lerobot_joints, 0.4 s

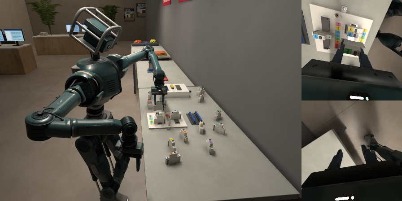R joints 108 91 -119 120 -96 81 -61, 330 -413 146, -1 -1 -100, -100 0 1, 58. L joints 112 53 -124 125 -88 70 -8, 365 216 161, 0 1 -100, -97 -25 0, 43. Torso joints 485. Base. Camera 534 -1012 752, -17 89 -42, 98 18 0
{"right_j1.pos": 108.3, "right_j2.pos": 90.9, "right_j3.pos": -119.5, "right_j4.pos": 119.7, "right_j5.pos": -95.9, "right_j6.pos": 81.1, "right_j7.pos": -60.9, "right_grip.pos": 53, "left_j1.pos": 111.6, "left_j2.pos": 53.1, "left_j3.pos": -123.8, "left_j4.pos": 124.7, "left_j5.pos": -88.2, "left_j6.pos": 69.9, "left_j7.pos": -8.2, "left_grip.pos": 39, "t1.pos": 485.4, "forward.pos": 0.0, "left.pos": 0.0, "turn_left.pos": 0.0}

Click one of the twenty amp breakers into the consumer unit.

{"right_j1.pos": 108.3, "right_j2.pos": 90.9, "right_j3.pos": -119.5, "right_j4.pos": 119.7, "right_j5.pos": -95.9, "right_j6.pos": 81.1, "right_j7.pos": -60.9, "right_grip.pos": 53, "left_j1.pos": 110.5, "left_j2.pos": 53.0, "left_j3.pos": -123.8, "left_j4.pos": 124.2, "left_j5.pos": -88.9, "left_j6.pos": 68.8, "left_j7.pos": -7.9, "left_grip.pos": 29, "t1.pos": 485.4, "forward.pos": 0.0, "left.pos": 0.0, "turn_left.pos": 0.0}
